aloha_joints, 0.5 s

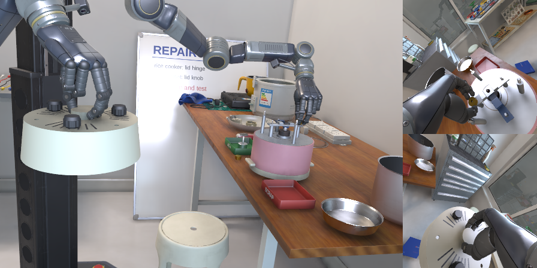R joints 69 43 -54 127 46 -103 12, 409 -267 306, 0 0 -100, 99 15 0, 32, tips 14 23 124, 24 69 125, 6 71 125, -10 43 56, -22 42 51. L joints 60 65 -42 34 74 -90 -87, 511 528 187, 0 0 -100, -65 76 0, 22, tips 15 -29 124, 23 -65 126, 6 -65 125, -10 -41 65, -22 -40 58. Torso joints 638. Base. Camera 927 -674 460, -53 80 -28, 81 58 9
[1.045, 1.143, -0.728, 0.590, 1.297, -1.567, -1.518, 0.23, 0.015, -0.029, 0.124, 0.023, -0.065, 0.126, 0.006, -0.065, 0.125, -0.010, -0.041, 0.065, -0.022, -0.040, 0.058, 1.200, 0.742, -0.942, 2.211, 0.806, -1.805, 0.206, 0.33, 0.014, 0.023, 0.124, 0.024, 0.069, 0.125, 0.006, 0.071, 0.125, -0.010, 0.043, 0.056, -0.022, 0.042, 0.051, 0.638, 0.000, 0.000, 0.000]

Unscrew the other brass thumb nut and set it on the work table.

[1.046, 1.141, -0.727, 0.590, 1.296, -1.567, -1.519, 0.17, 0.015, -0.032, 0.124, 0.023, -0.062, 0.125, 0.006, -0.063, 0.125, -0.010, -0.041, 0.065, -0.022, -0.039, 0.060, 1.199, 0.744, -0.941, 2.211, 0.808, -1.807, 0.208, 0.17, 0.018, 0.050, 0.115, 0.022, 0.056, 0.121, 0.006, 0.058, 0.120, -0.010, 0.043, 0.056, -0.021, 0.041, 0.052, 0.638, 0.000, 0.000, 0.000]
